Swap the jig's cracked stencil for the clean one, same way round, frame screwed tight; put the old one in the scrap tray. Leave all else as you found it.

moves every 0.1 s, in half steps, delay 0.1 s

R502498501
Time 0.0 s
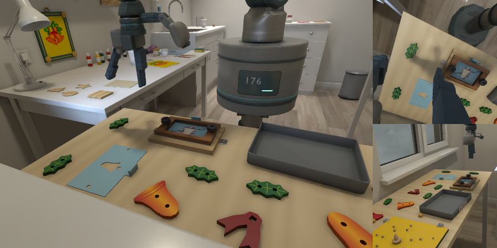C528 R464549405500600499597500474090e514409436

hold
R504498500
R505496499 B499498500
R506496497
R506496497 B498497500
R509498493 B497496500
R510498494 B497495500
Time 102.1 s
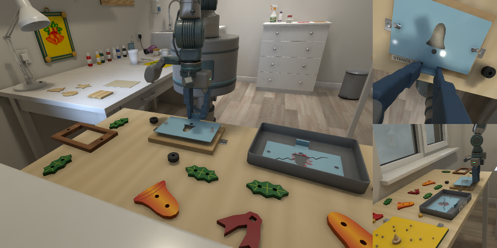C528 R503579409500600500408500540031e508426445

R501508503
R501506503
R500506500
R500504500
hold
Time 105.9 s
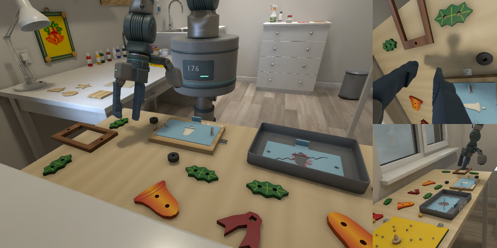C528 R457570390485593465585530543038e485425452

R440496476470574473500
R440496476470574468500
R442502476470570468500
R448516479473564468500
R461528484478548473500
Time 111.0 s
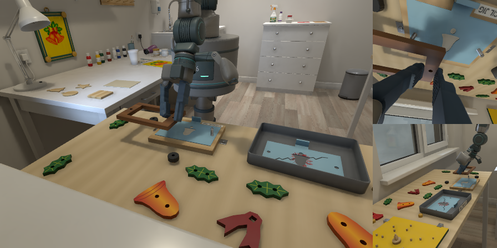C528 R494568381482584448590493457025e509424446

R608500501
R595504500
R560514500501498498500
R527522502
hold
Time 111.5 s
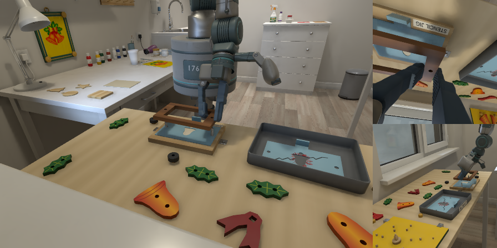C528 R519569381482584448591494459025e527425445

R499504502
hold
hold
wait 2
R495496504
R494496503
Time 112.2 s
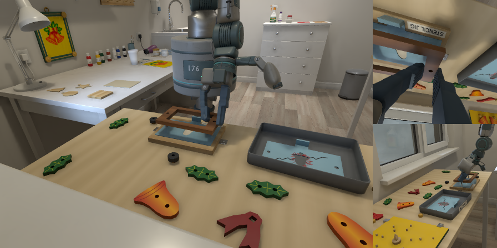C528 R520572381483584448591493459025e528427444

hold
hold
R499498502499500502500
hold
R499500502500498500500
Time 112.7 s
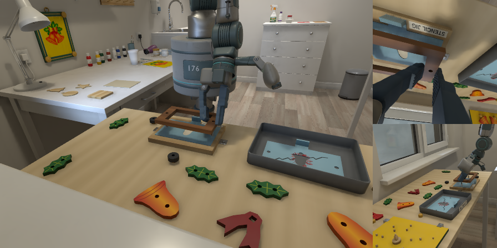C528 R519572381483584448591493459025e527427444

R496502500
R494504499498498499500
R495504497498498499500
R496506500498498499500
R496506502
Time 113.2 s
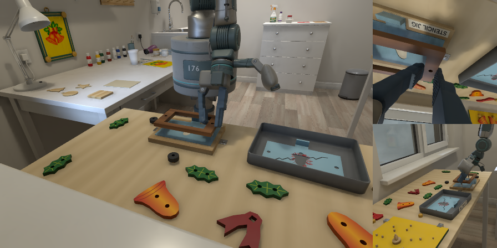C528 R519573380485583447592492461025e526428443

R498508503
R501508503
R499508502
R499506502
R498506503
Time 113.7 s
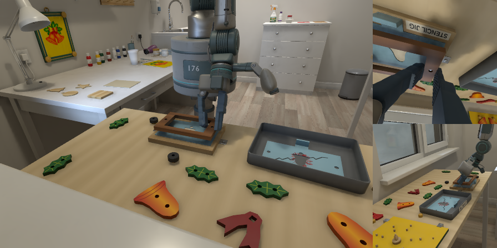C528 R518576380485583447592492461025e526430442

R498508503
R498508503
R499508502
R499506502
R499506502
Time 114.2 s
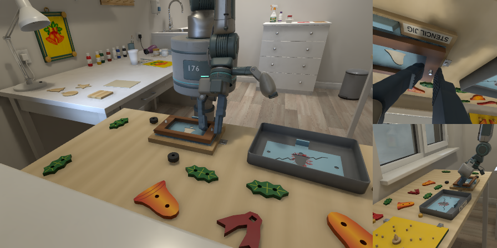C528 R518578380485583447592492461025e526433440

hold
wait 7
R499498502500500500510
hold
hold
hold
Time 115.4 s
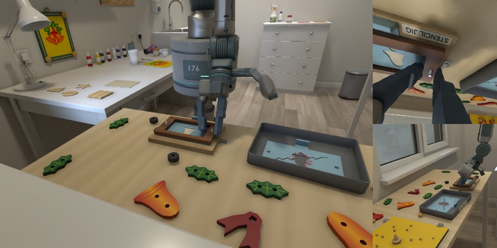C528 R518579380485583447592492461034e526433440

R501494503
R502484501
R500468500502498501500
R495448497504492500500
R483446490513478501500
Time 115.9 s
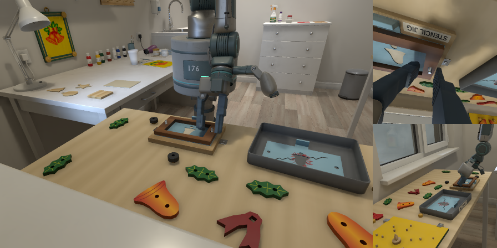C528 R519578380485584447592492462035e526431441

R465466480525460505500
R455490474530446508503
R455500474528442507500
R459498476525444505500
R456498476525440505500
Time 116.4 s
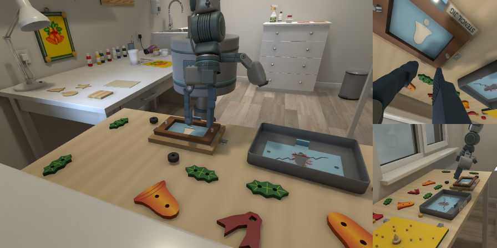C528 R511570374497592462600502497038e515426444

R451498476526430506500
R446500473529424510500
R447498471529422514500
R451510476529432514503
R460526481527444513500
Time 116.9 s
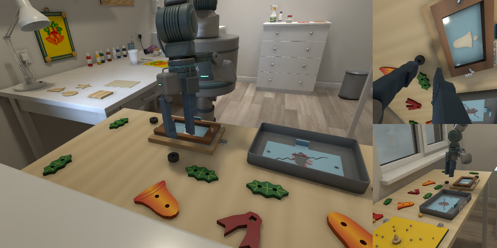C528 R500570367506598484586503551038e505436439

R474536489517464510500
R489530496505484507500
R499516502
hold
hold
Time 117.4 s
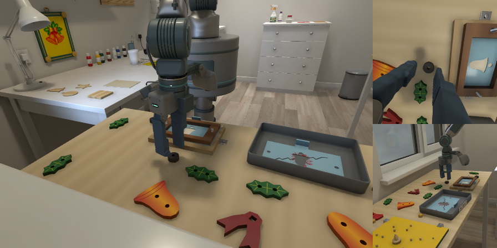C528 R493577363500600500562500579041e504449434

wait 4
R501498503
hold
hold
R499508502
R499518502
R499526502
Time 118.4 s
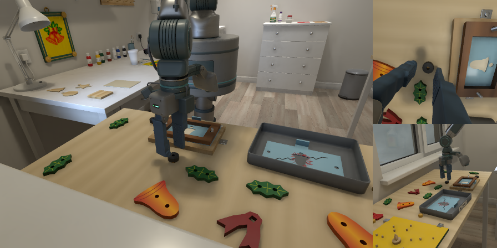C528 R493578363500600500562500578041e504449433

R497526501
R497524501
R497518501
R500508500
hold
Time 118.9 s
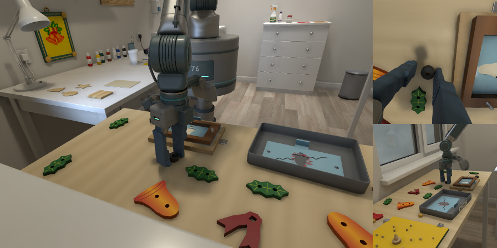C528 R493585363500600500562500578041e504455432

hold
R499496502500500500484
hold
hold
hold
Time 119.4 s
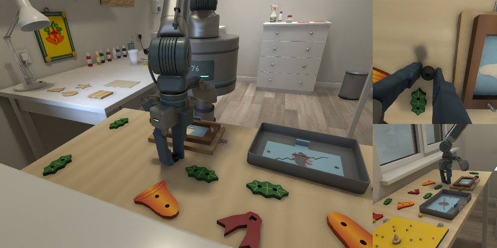C528 R493586363500600500562500578029e504455432

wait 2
R501486503
R501472503
R501446503500496500500
R507430509500488500500
R521434524500464500500
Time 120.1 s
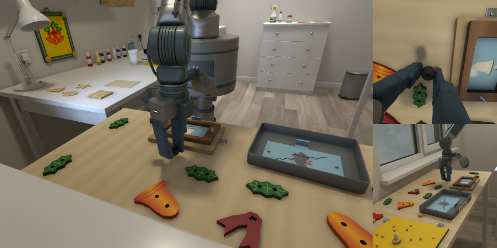C528 R493578363500600500560500580029e504451433

R537454540501436498500
R547478551501420498500
R549492552501416498500
R549498552502414501500
R549496552502414501500
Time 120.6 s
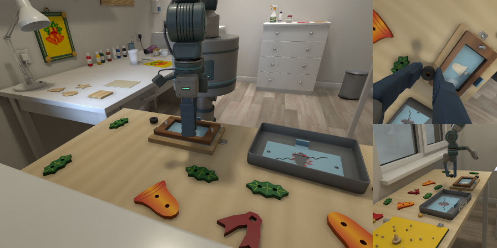C528 R503571374501600500503500600029e509437438

R549496552501414498500
R549498552501416498500
R544498547500422500500
R538500541502432501500
R525506529501454498500
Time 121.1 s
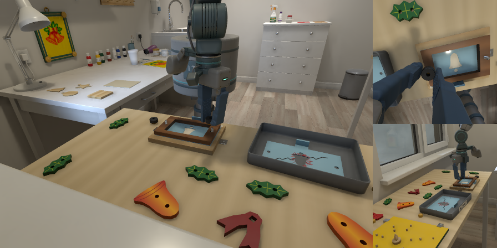C528 R515571386500600500434500575029e516429442

R511514516501476498500
R503512506
hold
hold
hold
hold
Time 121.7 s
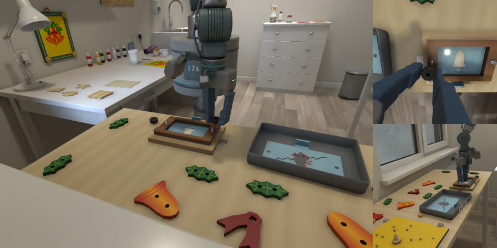C528 R518573389500600501423500564029e518429442

hold
R496498500
R493500496
R491500495
R491500495
R491500495
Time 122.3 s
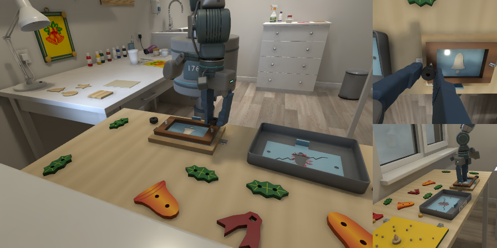C528 R516574388500600501423500564029e517430442

R491500495
R493502496497500501500
R497506498
R497508501
R499508502
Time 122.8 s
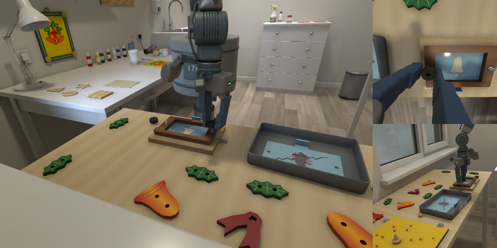C528 R515575387500600500423500564029e516431441

R499508502
R499506502
R499502502
hold
hold
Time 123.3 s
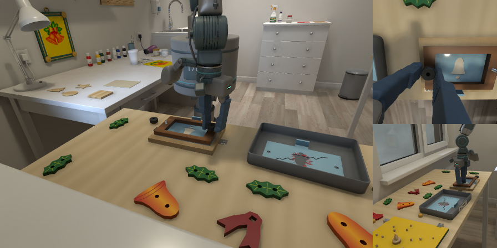C528 R515577386500600500423500564029e516433440

hold
R501498505500522500500
R505498507500550500500
R509498508500582500500
R512498507500602500500
R513498505500614500500
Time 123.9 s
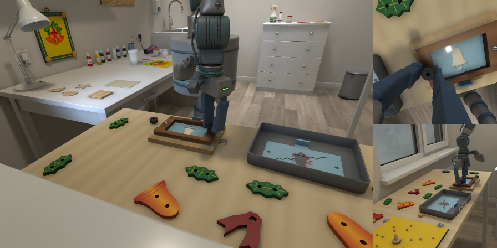C528 R516577387499600499448500586029e517433440

R515498502499616497500
R514498499499616497500
R514498496498616499500
R511498493498616499500
R511498490498616499500
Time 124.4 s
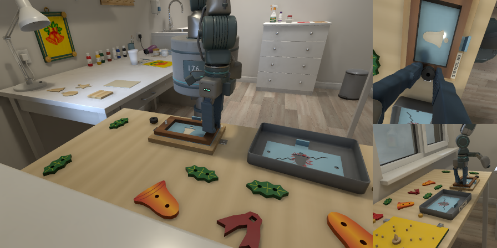C528 R519577387499600500557500582028e519433440

R507498488498616499500
R505498487498616499500
R502498485497616501500
R497498485497616501500
R495498485497616501500
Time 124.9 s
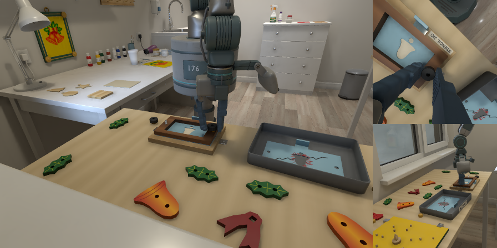C528 R521577384500600502600500491028e520435439

R491498488496616502500
R488498488496616502500
R486498492496616502500
R484498495498616503500
R483498497499614502500
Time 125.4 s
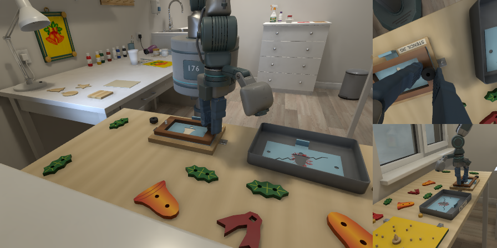C528 R519577381501600500541500409028e519436438

R483498502499616502500
R484498504499616502500
R484498507499616502500
R487498511501612503500
R489498510501592503500
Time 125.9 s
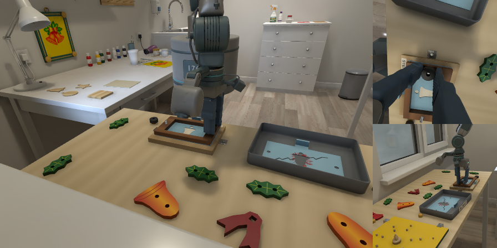C528 R515577381501600500441501419028e516436438

R492498509501566503500
R496498507501536503500
hold
R498498503500502500500
hold
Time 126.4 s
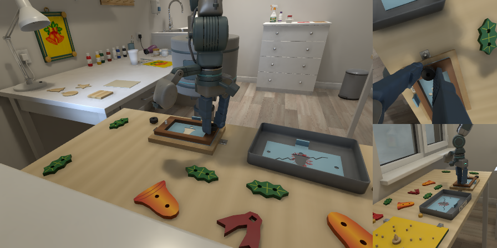C528 R514577382500600500414500449028e516435438

hold
R499498502500500500510
R499498502500496500500
R499496497500476500500
R500496493500450500500
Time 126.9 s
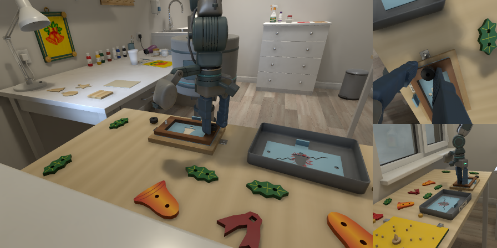C528 R514578382500600500415500448038e516436438

R505496491500420500500
R511498493500398500500
R515498495500386500500
R515498497501384498500
R516498500499384497500
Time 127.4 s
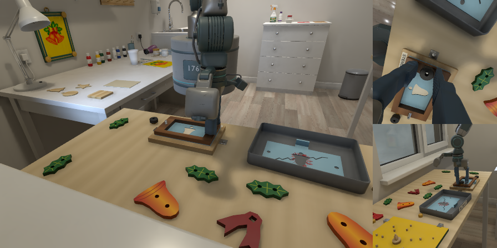C528 R516577380499600500471500404038e518437438

R516498505499384497500
R516496509501384498500
R515496511501384498500
R511498513501384498500
R509498517501384498500
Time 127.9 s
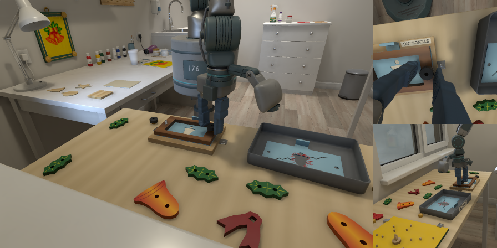C528 R521577381500600500569501427038e520436438

R505496519501384498500
R502496520501384498500
R496496519499384497500
R494498518501384498500
R490498517500384500500
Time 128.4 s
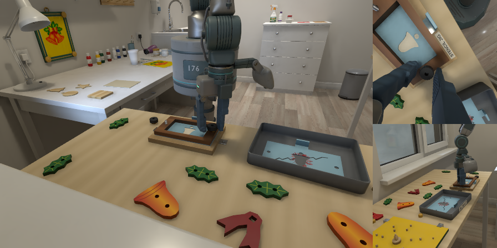C528 R521577385500600500594500534038e521434439

R488498516500384500500
R486498512500384500500
R485496510502384501500
R483498506502384501500
R482496503501384498500
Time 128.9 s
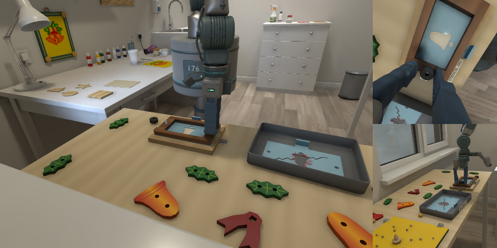C528 R519577388500600500527500596038e519432440

R482498499501384498500
R483496497500388500500
R489498496499406502500
R493498496500432500493
R498498496500464500500
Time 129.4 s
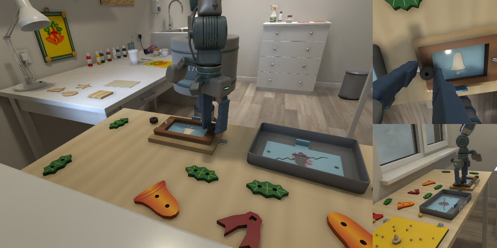C528 R515577387500600500434500575038e516433440

R500498496500488500486
hold
R501498503
hold
R501498503500504500500
R502498504500524500500
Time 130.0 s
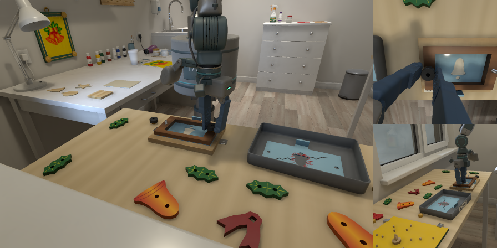C528 R515577386500600500423500564029e516433439

R505498507499548502500
R509498508499580502500
R512498507500602500500
R515498506498614499500
R515498502498616499500
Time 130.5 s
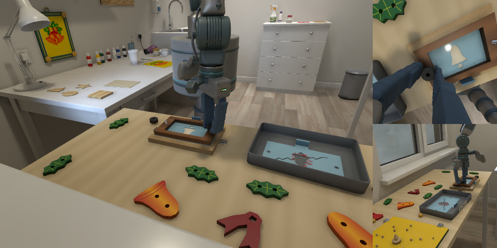C528 R516577387499600500466500594029e518433440

R514498499498616499500
R514498496499616497500
R513498494498616499500
R511498490498616499500
R509498489498616499500
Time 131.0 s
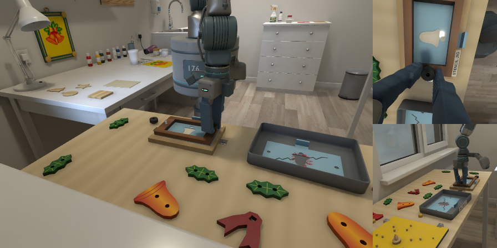C528 R520578387499600501565500576029e520433439

R505498487496616500500
R502498485497616501500
R499498486497616501500
R496498486497616501500
R493498489497616501500
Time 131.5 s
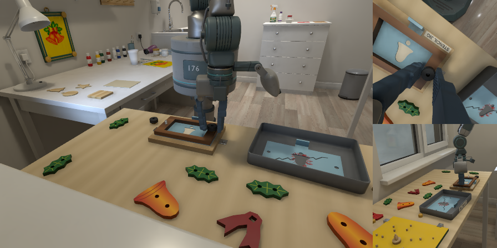C528 R521578383500600501598500481029e520435438

R490498489497616501500
R486498492498616503500
R485498494498616503500
R485496498499616502500
R486496501499616502500
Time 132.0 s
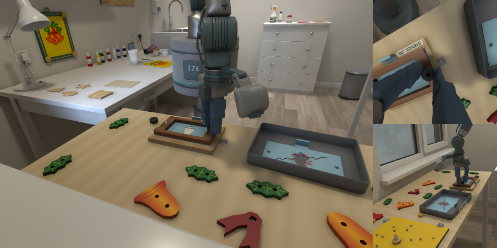C528 R519578381500600501531500405029e519437438

R484496504499616502500
R486496508499616502500
R487498511501612503500
R489498510501592503500
R492496509501566503500
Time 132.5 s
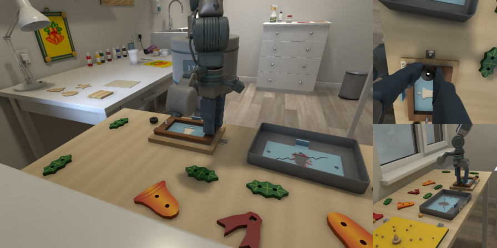C528 R515578381501600500434501425029e516436438

R496496507501536503500
hold
hold
hold
R499498502500500500510
R499498502500500500509
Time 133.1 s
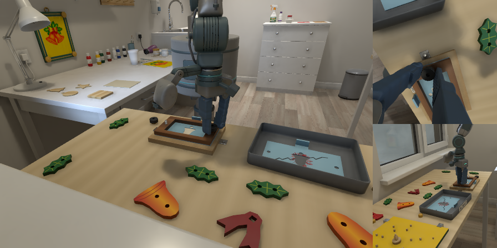C528 R514578382500600500414500450029e516436438

hold
hold
R500496500500486500500
R499496497500464500500
R502498492500436500500
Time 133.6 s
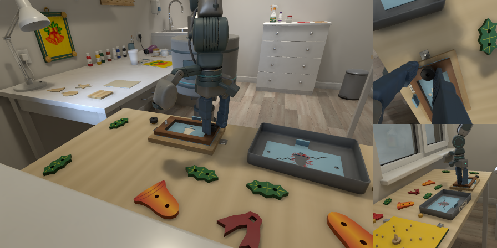C528 R514578382500600500415500447038e516436438

R508498491498408499500
R514498492499390497500
R515496497501384498500
R516498500500384500500
R515498502498384499500
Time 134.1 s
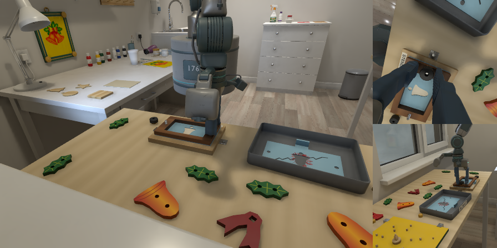C528 R517578380500600501481500402038e518437438

R515496506501384498500
R513496510501384498500
R514498513501384498500
R510498515501384498500
R506496517501384498500
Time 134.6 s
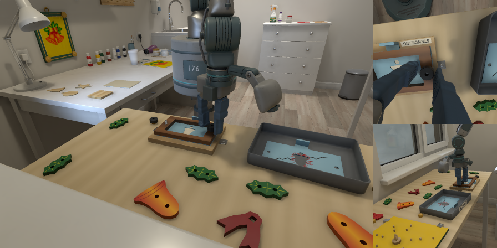C528 R521578381500600500576500435038e520436438

R502496520501384498500
R501498519501384498500
R496498519501384498500
R492498518501384498500
R488496516500384500500
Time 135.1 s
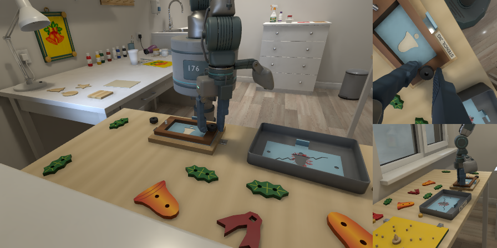C528 R522578385500600500594500534038e521434439

R487498514500384500500
R487498511500384500500
R483496509503384499500
R483496506502384501500
R481496501500384500500
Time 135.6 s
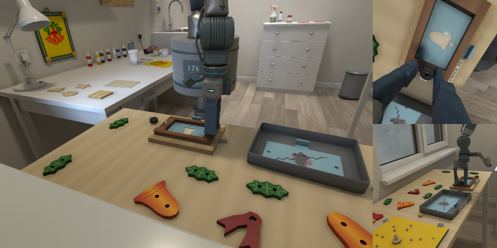C528 R518578388500600500517500599038e518433440

R483498497500384500500
R484498495500396500500
R490498497500420500500
R495498497500450500494
R500498496500476500500
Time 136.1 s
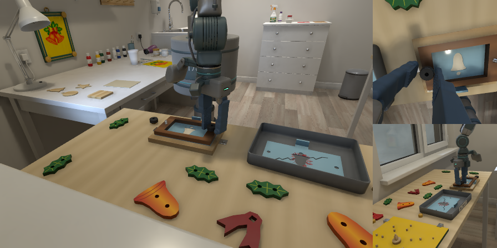C528 R514578387500600500430500571038e516433440

R502498497500494500487
hold
hold
hold
R502496504498514499500
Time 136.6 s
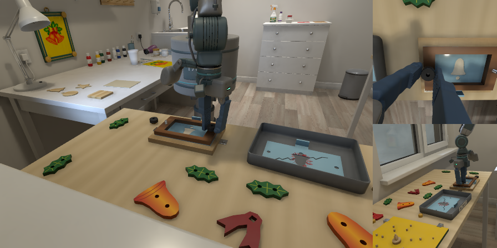C528 R514578386500600501423500564029e516434439

R504496505497536501500
R508496507499564502500
R511496509500592500500
R515498506501610498500
R516498505498616499500
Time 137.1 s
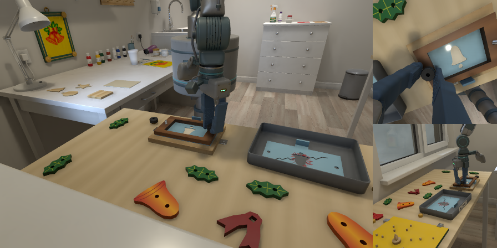C528 R516578387499600500466500594029e517433440

R516498500498616499500
R515498497498616499500
R515496495499616497500
R512496491498616499500
R511496490498616499500
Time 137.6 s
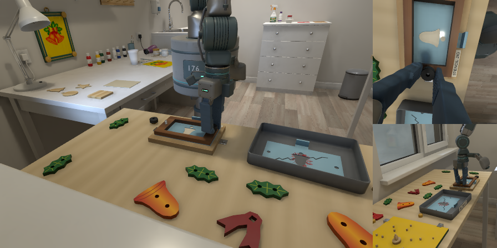C528 R519578387499600501556500583029e520433439

R507496488498618499500
R504496486496618500500
R501496487497616501500
R496496486497614501500
R494496487497616501500
